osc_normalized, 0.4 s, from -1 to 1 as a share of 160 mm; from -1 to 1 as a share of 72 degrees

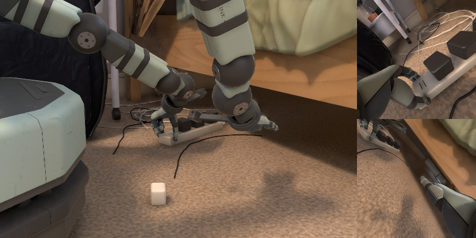R 601 -121 93, 22 11 -97, 85 46 24, 23, tips 46 87 62, 22 118 85, 4 129 86, -15 122 82. L 598 261 28, 20 7 -98, 33 -94 0, 44, tips 12 -9 104, 20 -66 105, 5 -67 105, -9 -36 47. Camera 69 -744 375, 47 84 -25, 87 -49 0

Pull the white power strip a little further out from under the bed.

[0.000, 0.000, 0.000, 0.000, 0.000, 0.000, 0.42, 0.000, 0.000, 0.000, 0.000, 0.000, 0.000, 0.000, 0.000, 0.000, 0.000, 0.000, 0.000, -0.002, -0.003, 0.007, 0.000, 0.000, 0.000, 0.27, 0.000, 0.034, 0.014, 0.004, -0.028, 0.008, -0.002, -0.011, 0.004, 0.000, 0.000, 0.000]
